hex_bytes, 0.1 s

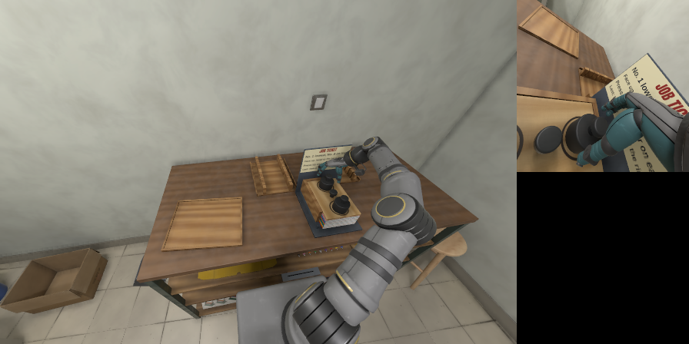R 313 530 553, 0 100 0, -82 0 57, 76, tips 13 -5 105, 18 84 106, 3 83 106. Base. Camera 696, 0 67 74, 100 0 0

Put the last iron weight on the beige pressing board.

81D7E376F800800800135800800800800800800800800800800800800
